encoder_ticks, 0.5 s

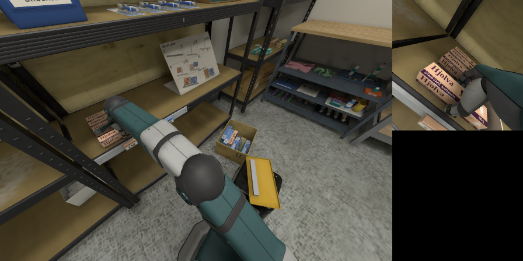R joints -83 47 51 43 4, 129 750 655, -3 5 -100, 17 99 4, 54, tips 16 12 124, 21 81 125, 4 81 126. Torso joints 179. Base. Head 35 49. Camera 4 218 1129, 54 38 -75, 58 -81 0
1099,2581,2624,2538,2091,54,16,12,124,21,81,125,4,81,126,179,0,0,2048,2451,2601

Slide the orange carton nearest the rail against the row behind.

1099,2514,2762,2380,2081,54,15,12,124,21,82,125,4,82,126,179,0,0,2048,2450,2601
